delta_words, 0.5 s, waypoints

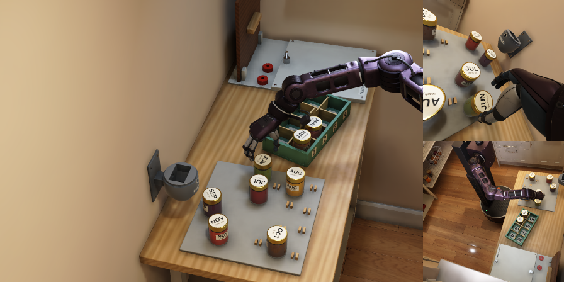R 85 1305 1425, 0 100 0, -92 0 -39, 63, tips 13 1 105, 20 77 105, 5 77 105, -8 34 56, -18 33 50. Base. Camera 1417, -3 66 75, 100 4 0

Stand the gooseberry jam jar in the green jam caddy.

R left 1 down 25 away 2 close 9t500507500i500496500m500496500r499500500l500500500 B500500500
